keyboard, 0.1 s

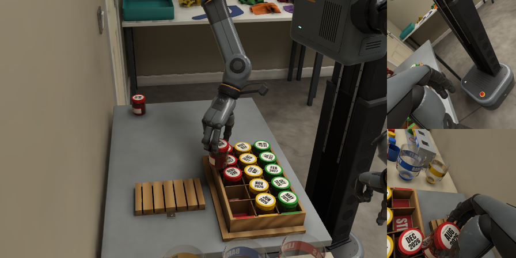R 77 622 913, 0 100 0, -61 0 -79, 47, tips 17 15 124, 26 78 125, 6 78 124, -13 42 57. L 442 665 697, 0 100 0, 13 0 -99, 60, tips 16 -8 124, 27 -85 125, 6 -85 125, -13 -40 67. Camera 793, 0 53 85, 100 0 0

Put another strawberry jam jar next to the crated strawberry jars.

R> d9 f1 s18 x15
